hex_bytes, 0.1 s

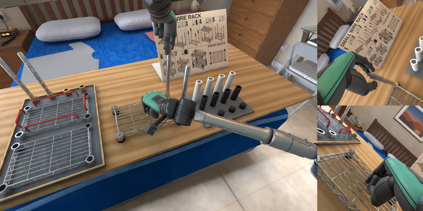R -53 450 390, -25 92 31, -59 -40 70, 0, tips 21 44 80, 17 51 125, 6 44 74, -10 40 66, -22 38 60. L 30 239 497, -1 100 -1, -25 -1 -97, 22, tips 15 -28 125, 24 -67 126, 7 -65 125, -9 -40 61, -21 -39 56. Base. Head 6 39. Camera 683, -1 73 68, 100 1 0

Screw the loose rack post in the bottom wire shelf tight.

800800800800800800FFF8008008008008008008008008008008008008008008008008018058007F05D7C468008008008008008008008008008008008007FA7FE812800800800800800
